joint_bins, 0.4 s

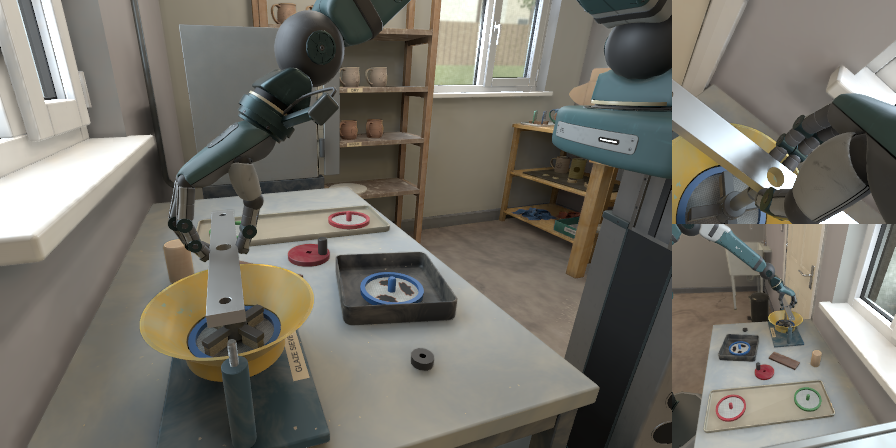R joints -24 54 75 13 8, 701 312 1026, -2 8 -100, 95 31 0, 24, tips 15 28 124, 23 67 125, 7 67 125. Torso joints 774. Camera 564 688 1198, 2 -93 -36, -100 -2 -1

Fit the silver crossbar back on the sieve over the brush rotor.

128 134 127 123 128 26 128 128 128 128 128 128 128 128 128 128
